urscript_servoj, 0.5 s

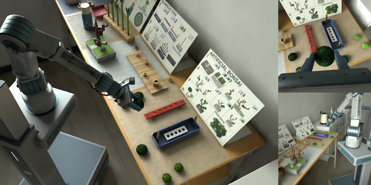R joints 134 18 54 131 30 3 -57, 152 -476 243, 31 -54 -78, -86 -51 1, 53. Torso joints 515. Base. Camera -539 -732 1214, 60 21 -77, 34 -94 1
servoj([2.3445, 0.3086, 0.9404, 2.2844, 0.5320, 0.0605, -0.9954])
rq_move(133)
set_torso([0.515])
set_base([0.000, 0.000, 0.0000])

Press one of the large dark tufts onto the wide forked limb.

servoj([2.7448, 0.2276, 1.5836, 2.4124, 0.6278, 0.2164, -1.1933])
rq_move(156)
